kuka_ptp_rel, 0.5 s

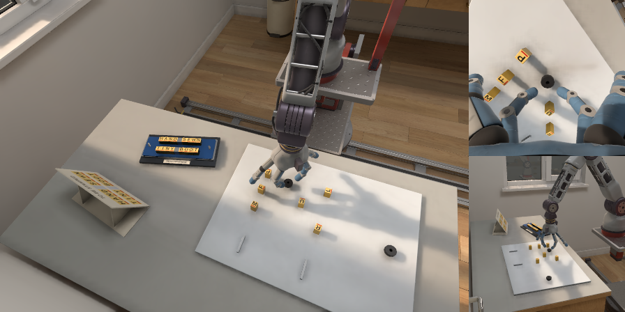R joints -4 31 119 -1 30 -130, 761 30 51, -1 -1 -100, -71 71 0, 126, tips 18 -100 130, 18 103 128, -18 25 147, -18 -24 147. Torso joints 386. Camera 1184 109 758, -50 -29 -82, -39 92 -8

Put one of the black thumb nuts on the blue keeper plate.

PTP_REL {A1 0.42, A2 0.21, A3 0.44, A4 -0.13, A5 -0.70, A6 -7.28}
